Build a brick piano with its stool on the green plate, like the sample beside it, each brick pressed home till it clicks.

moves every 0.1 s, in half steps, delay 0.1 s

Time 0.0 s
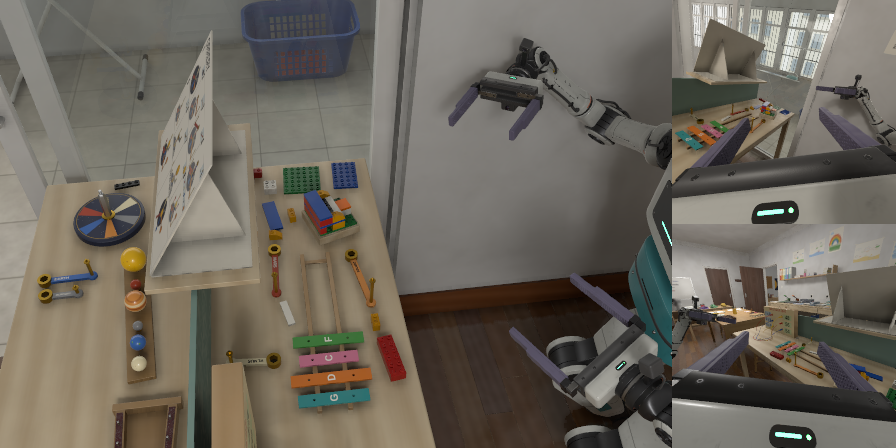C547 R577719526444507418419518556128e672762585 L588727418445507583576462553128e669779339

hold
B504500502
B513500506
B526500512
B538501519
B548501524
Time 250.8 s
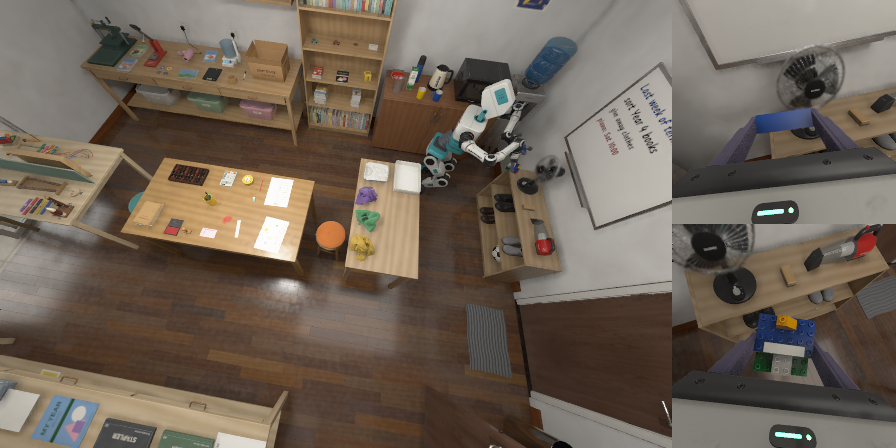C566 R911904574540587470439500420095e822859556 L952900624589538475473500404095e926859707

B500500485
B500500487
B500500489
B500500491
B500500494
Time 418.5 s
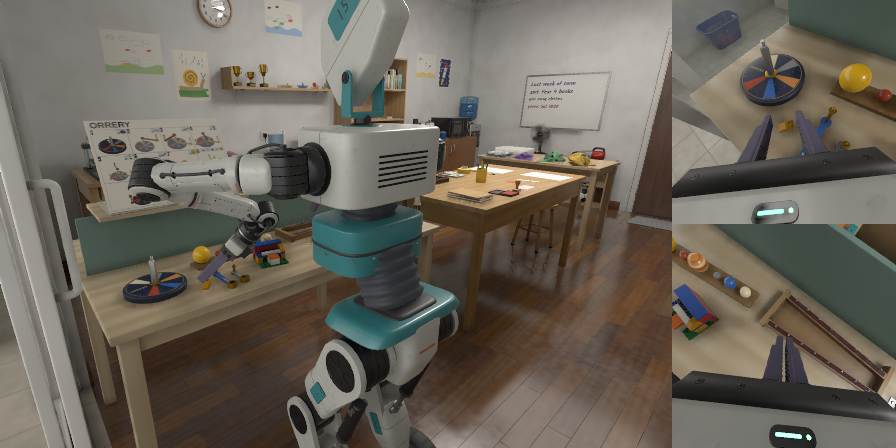C518 R477599608456588516533500594005e582534600 L404619503429570504507501600044e398540459

L490482508496534488500
L491488511492544483500
L491494513492552480500e504482371
L492496512493556481500e516504355
L495494508495558482492
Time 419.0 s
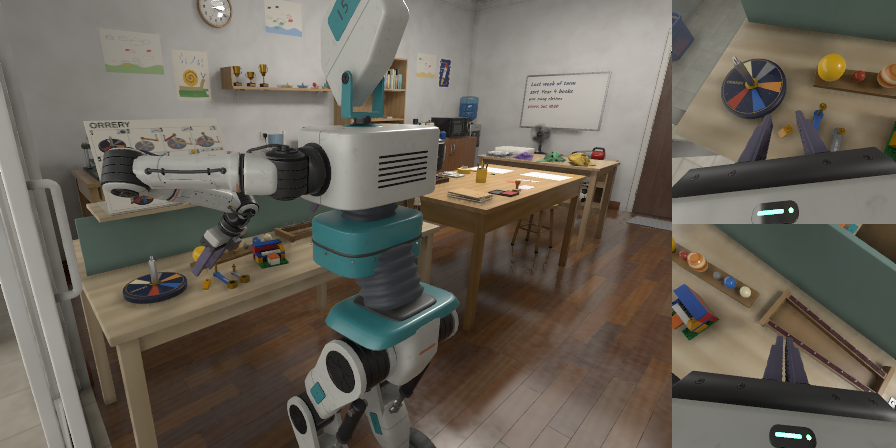C518 R477599608456588515533500594005e582534600 L402616506448581526547502588044e398534430

L498494506494558487500
L502494504496560492500e538508405
L507494497496560495500
L509494494497560498500
L511494495497560498500
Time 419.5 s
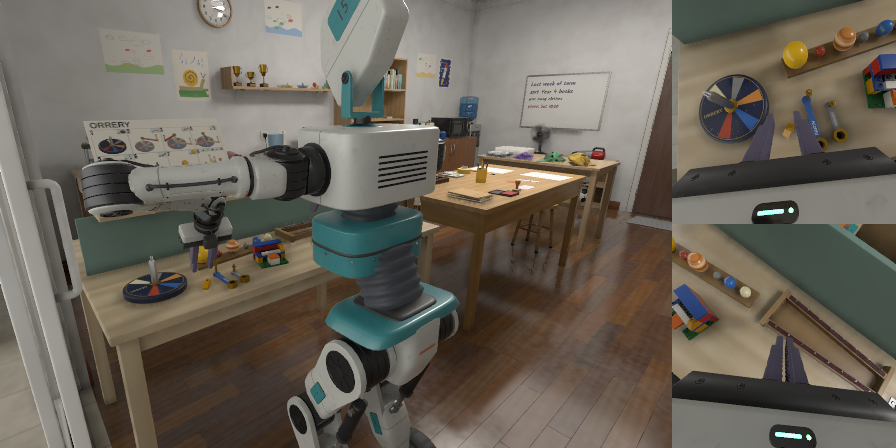C518 R477599608456588515533500594005e582534600 L403615506474586544587500550036e408535405

L512496493496560499500
L510496492497558501500
L510496492498554499500
L509496494498540499500
L507498497498526499500
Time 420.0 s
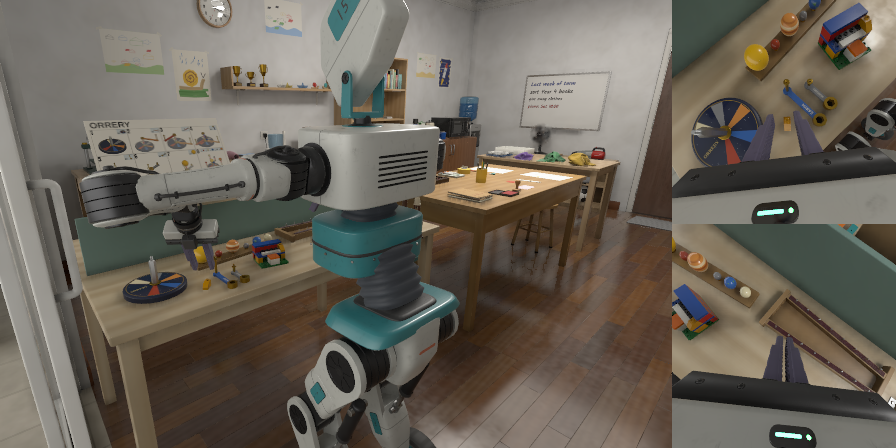C518 R477599608456588516533500594005e582534600 L405613504499587549600500503036e413537398

hold
L501500498500504500500
hold
L500500500
hold
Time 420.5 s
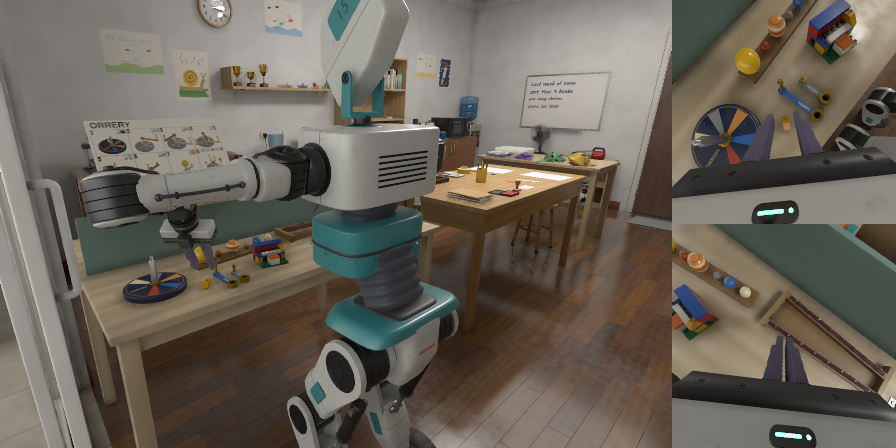C518 R477599608456588516533500594005e582534600 L406613504502587549600500497036e413537398

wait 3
L500520500499498502500
L501540498499496502500
L501550498500496500500
L500550500500496500500
L500538500
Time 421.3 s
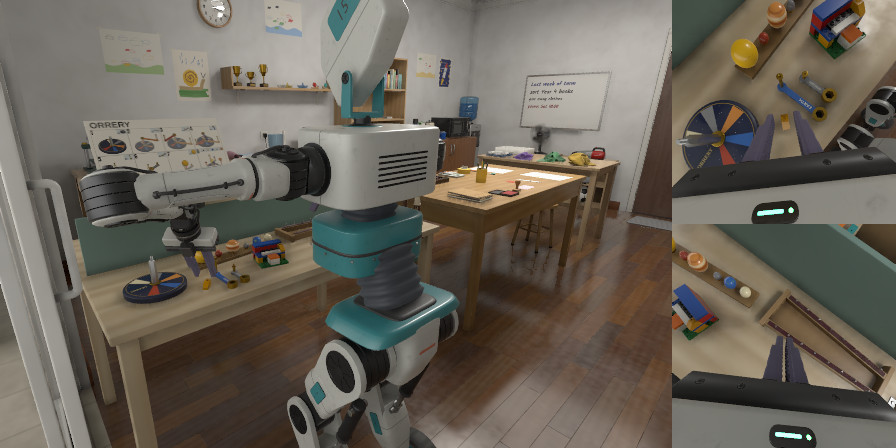C518 R477599608456588516533500594005e582534600 L406620504500587548600500500036e411537400

L500520500
L501508498
hold
L500500500
L499500502500500500464
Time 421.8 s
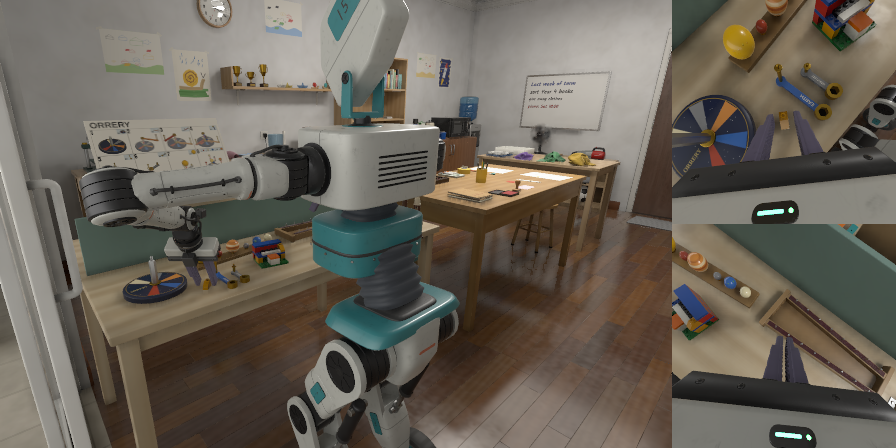C518 R477599608456588516533500594005e582534600 L406626504499588548600500501036e410537402

hold
L500500500
hold
hold
hold
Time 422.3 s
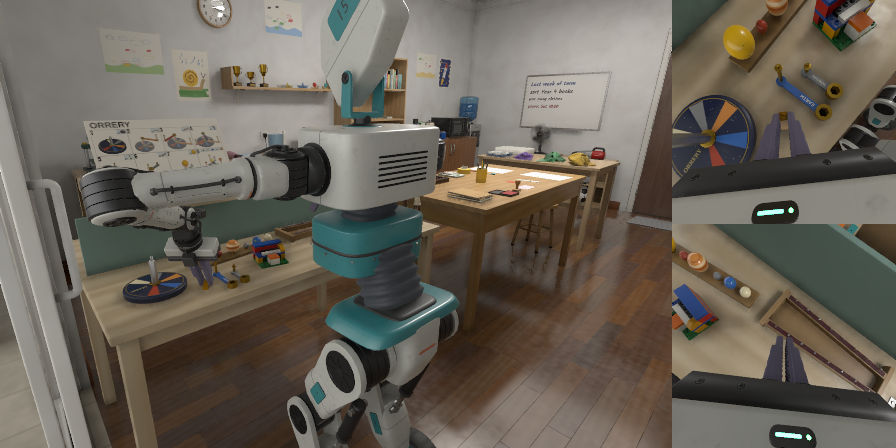C518 R477599608456588516533500594005e582534600 L406626504499588548600500501014e410537403

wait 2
L502486501
L502468504
L505448511500496500500
L508430520500494500500
L514422533500490500500
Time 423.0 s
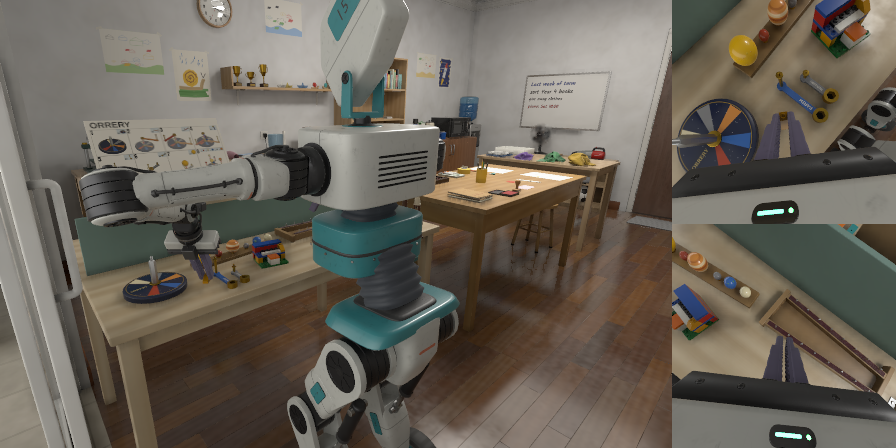C518 R477599608456588516533500594005e582534600 L406619505499587548600500502014e411536401

L521424548500488500500
L528440559500484500500
L534458568500480500500
L540478577500478500500e455466602
L550492581501476498500
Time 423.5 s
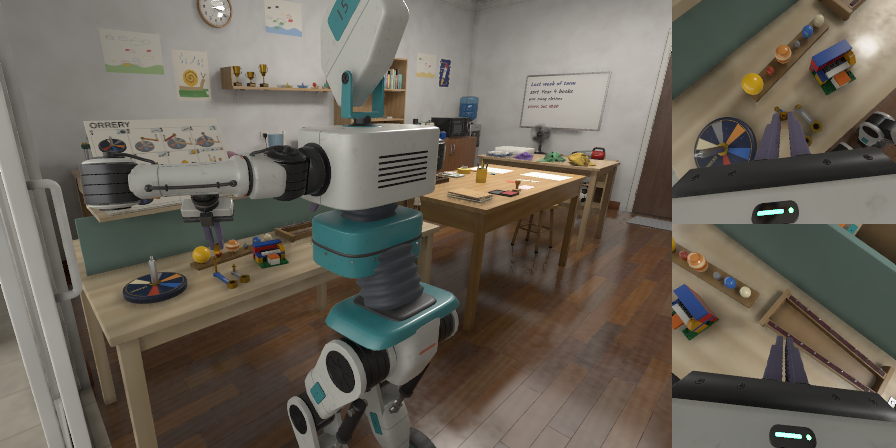C518 R477599608456588516533500594005e582534600 L414601521491588547598501517014e401530420

L558500576500474500500
L563506572500474500500
L560516568503476499500
L555526565503476499500e505504628
L542532552501482498500e513510604
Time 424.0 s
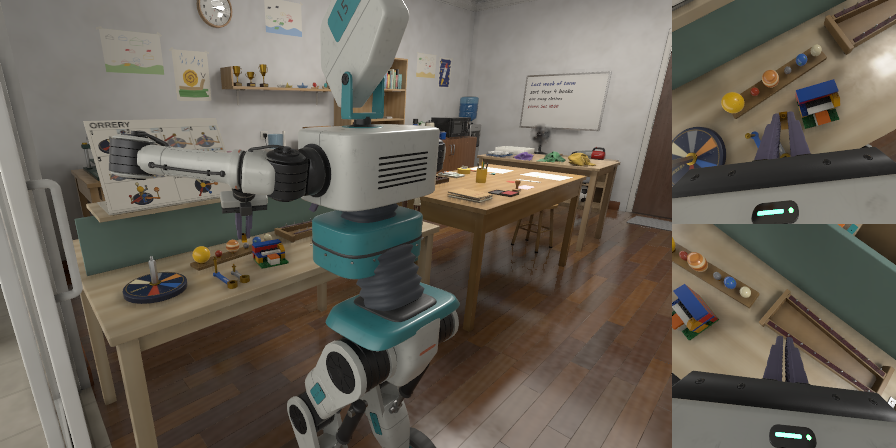C518 R477599608456588516533500594005e582534600 L430603541480588544592501540014e398527457

L528532538500488500500
L515524522500492500500
L504514508
L502506501
hold
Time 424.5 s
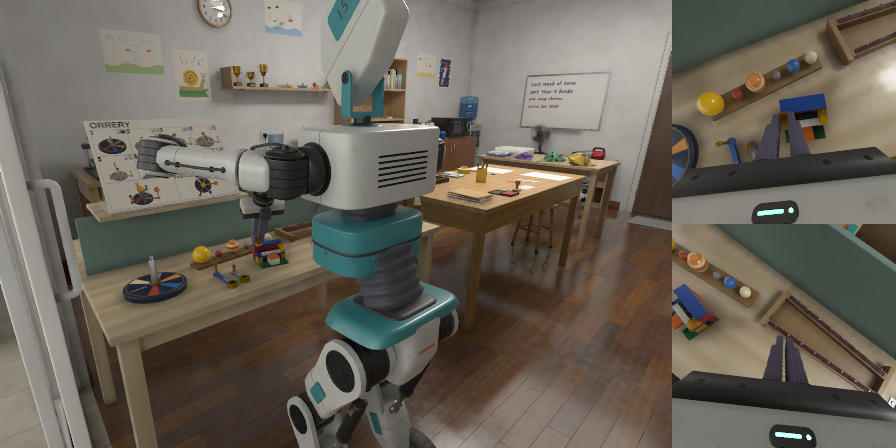C518 R477599608456588516533500594005e582534600 L435609548476588542588501548014e400530468

hold
hold
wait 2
L500512500
L500524500
L501530498
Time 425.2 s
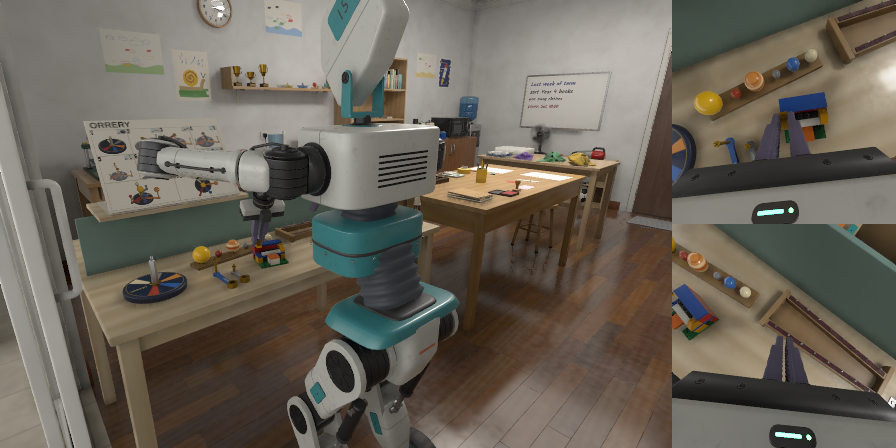C518 R477599608456588516533500594005e582534600 L435612548477588542588501548014e400532469

L501526498
L499516497
hold
L500500500
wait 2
L500500500
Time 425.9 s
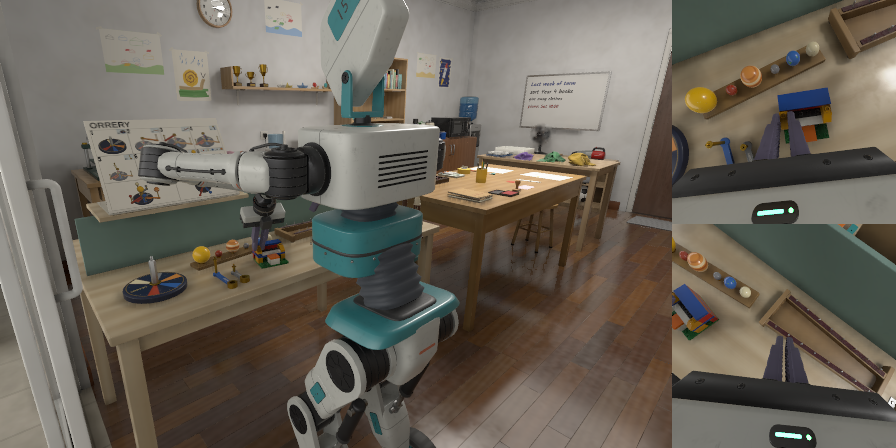C518 R477599608456588516533500594005e582534600 L435616548477588542588501548014e400534469

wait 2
L500502500501498498500
L499504502
L499504504
L501504506
L502506504
L499508502
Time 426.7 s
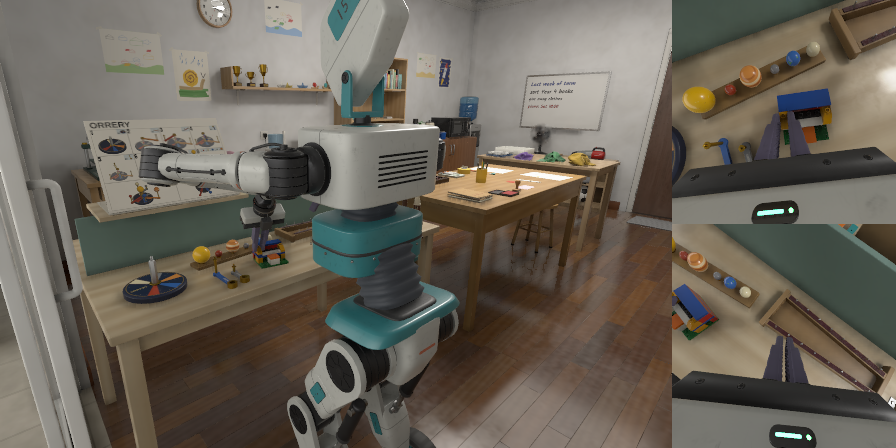C518 R477599608456588516533500594005e582534600 L435617548477588542588500548014e400535470

L501518498
L501524496498500499500e501506503
L502522494
hold
hold
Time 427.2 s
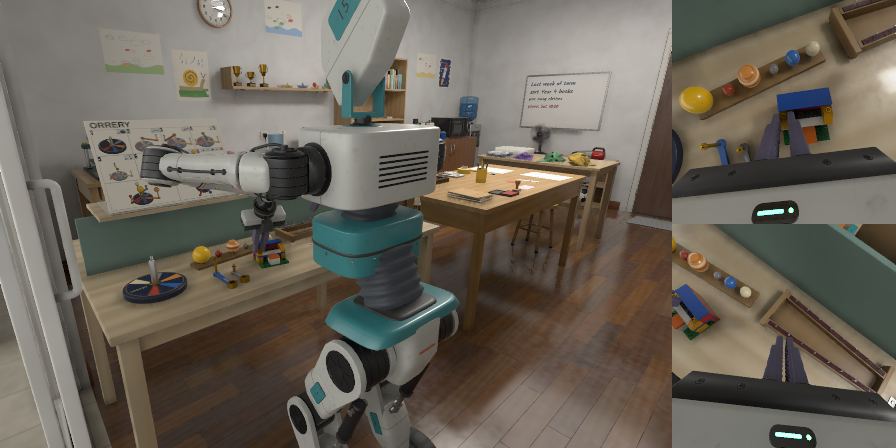C518 R477599608456588516533500594005e582534600 L435618549477587543588500548014e400535470

L501512496
L499502497498500499510
hold
L500500500
hold
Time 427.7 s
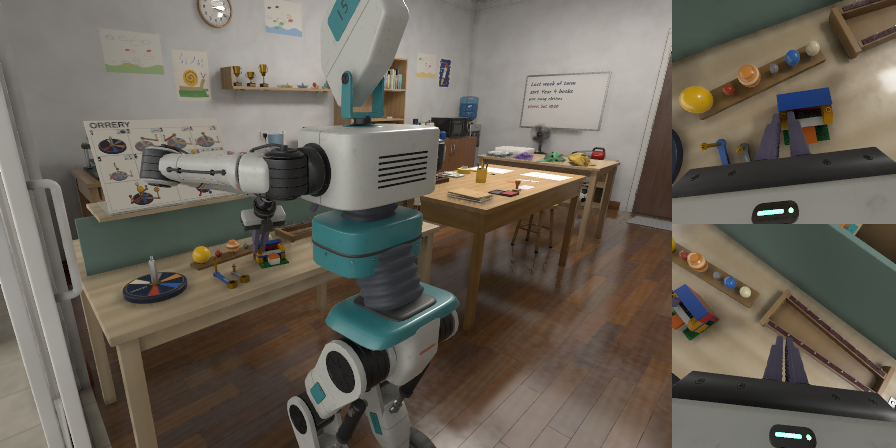C518 R477599608456588516533500594005e582534600 L435618548477587543588500548018e400535470

hold
hold
R500500500500500500540 L499476497
R500500500500500500540 L501454496
R500500500500500500540 L504456493
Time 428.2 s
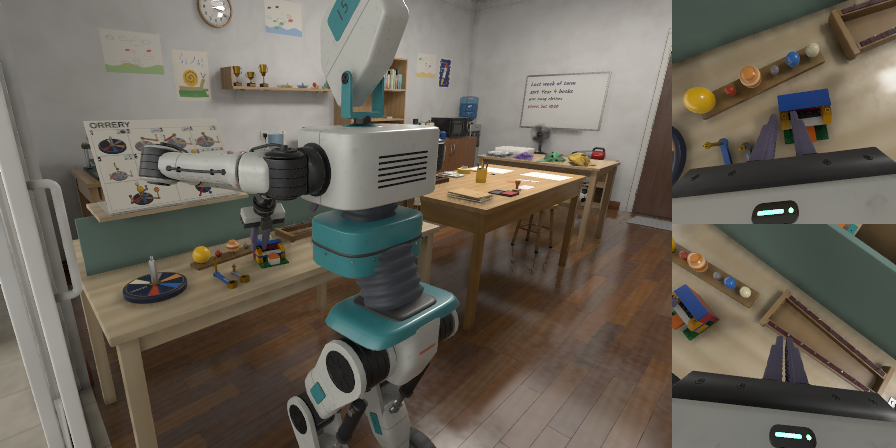C518 R477599608456588516533500594005e582534600 L435613548477588543588500548024e400533469

R500500500500500500540 L509466487499500502540
R500502500500500500540 L516458472500500500540e499470487
R500500500500500500540 L524446456500500500540
R500500500500500500528 L528440447500500500540
L529444449500500500522
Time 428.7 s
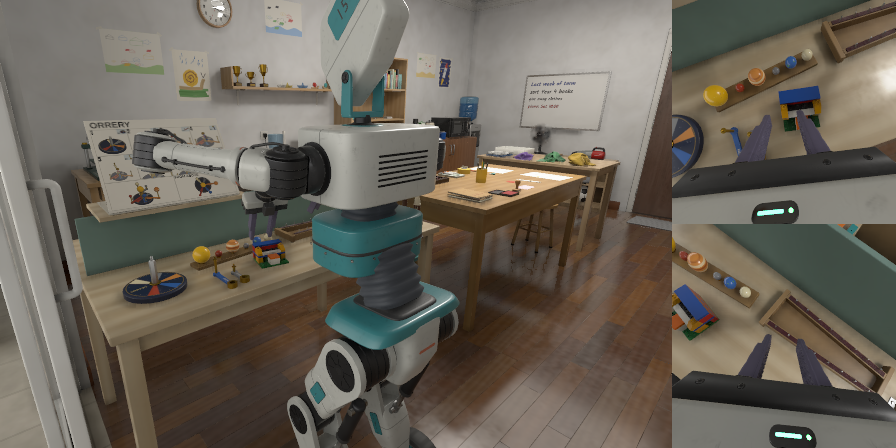C518 R477599608456588516533500594058e582534600 L440601540477587543588500548058e399526465

L521458461
L515474474
L506488487
hold
L500500500
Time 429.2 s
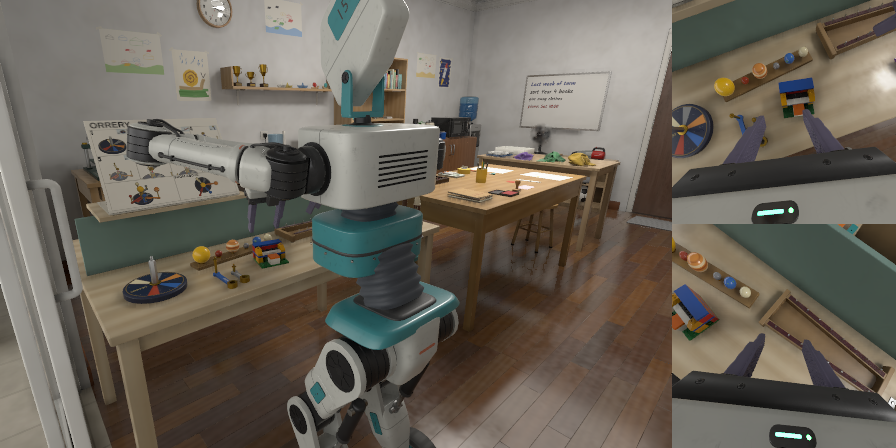C518 R477599608456588515533500594070e582534600 L444593533477587543588500548070e399521461

hold
hold
hold
hold
hold
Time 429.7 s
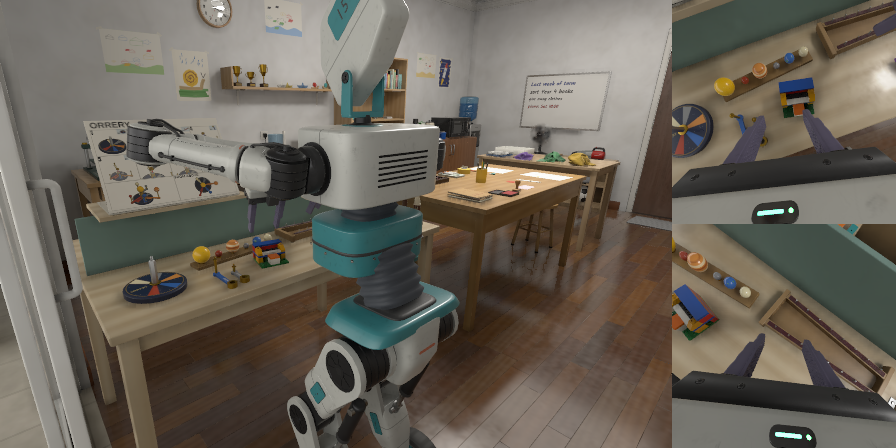C518 R477599608456588516533500594070e582534600 L444593533477587543588500548070e399521461

hold
hold
hold
hold
hold
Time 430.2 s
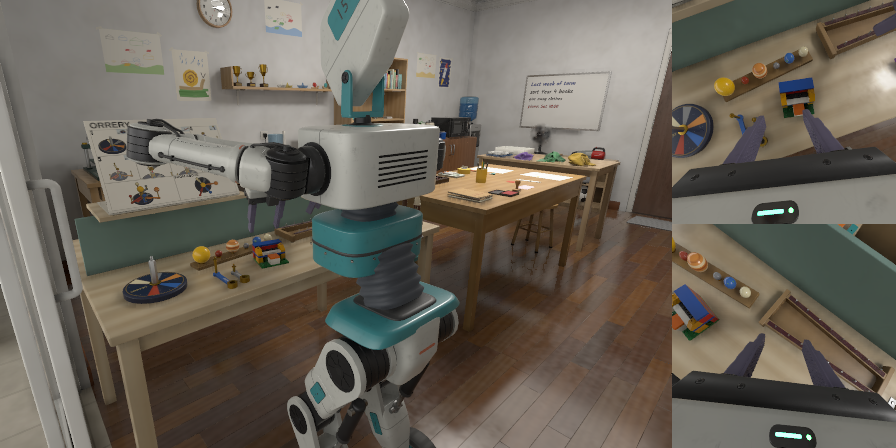C518 R477599608456588516533500594070e582534600 L444593533477587543588500548070e399521461

done
